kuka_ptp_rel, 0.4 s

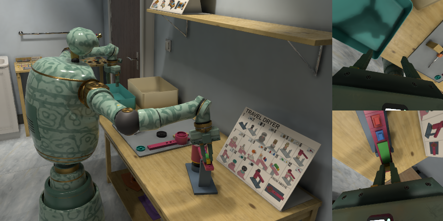R joints 96 101 -83 94 111 -107 -32, 347 -668 169, 5 -25 -97, 85 -49 17, 15. L joints 107 64 -86 116 139 -121 105, 439 301 210, 0 0 -100, 19 -98 0, 80. Torso joints 274. Base. Camera -426 -1387 792, 57 73 -38, 80 -60 3

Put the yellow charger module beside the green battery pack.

R: PTP_REL {A1 -0.48, A2 -3.55, A3 1.19, A4 -11.24, A5 11.23, A6 -4.89, A7 -5.30}
R: GRIP(9.1)
L: PTP_REL {A1 0.02, A2 -0.07, A3 -0.01, A4 -0.04, A5 0.02, A6 -0.02, A7 0.04}
